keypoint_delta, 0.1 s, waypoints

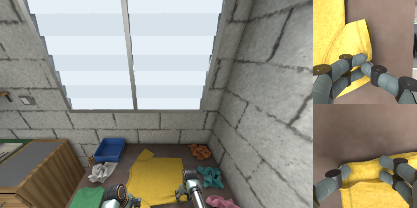R 178 857 308, -3 100 -5, -100 -3 0, 39, tips 0 -29 145, 12 28 146, -12 28 146. L -111 829 237, 37 93 0, 0 0 -100, 0, tips 0 3 141, 12 -6 145, -12 -7 145. Base. Head 0 28. Camera 880, 0 47 88, 100 0 0

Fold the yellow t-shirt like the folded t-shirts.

R500508500505500500496500500t500500500i500500500m500500500 L500500500499500499499500499t500479487i500520489m500520490 B500500500 E500501
